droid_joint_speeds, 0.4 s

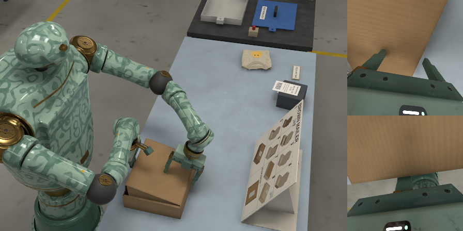R joints 74 3 -98 105 -145 98 71, 301 80 86, 0 11 -99, 5 -99 -11, 0. L joints 71 18 -77 67 122 -111 -4, 486 86 84, -31 -15 -94, 95 3 -32, 100. Torso joints 358. Base. Camera 842 -976 1366, -25 71 -66, 95 32 -1

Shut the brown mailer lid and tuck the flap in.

[0.00, -0.01, -0.01, 0.04, -0.02, 0.02, 0.04, 1.00, -0.03, 0.07, 0.01, 0.17, -0.16, 0.11, 0.03, 0.09, 0.000, 0.000, 0.000, 0.000]
